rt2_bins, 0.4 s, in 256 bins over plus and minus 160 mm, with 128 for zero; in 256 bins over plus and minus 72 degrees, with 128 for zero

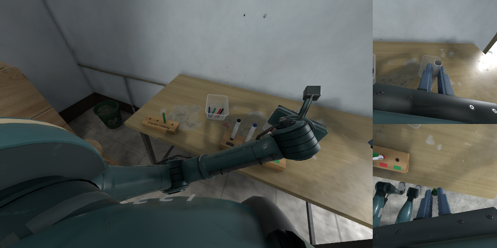R 497 -301 222, -1 0 -100, 44 -90 -1, 12. L 529 -122 212, 91 -23 -35, -27 -96 -7, 13. Base. Camera 101 36 495, 62 31 -72, 45 -89 0

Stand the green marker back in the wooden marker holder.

0 128 128 128 128 128 128 255 119 117 83 123 128 129 255 128 128 128
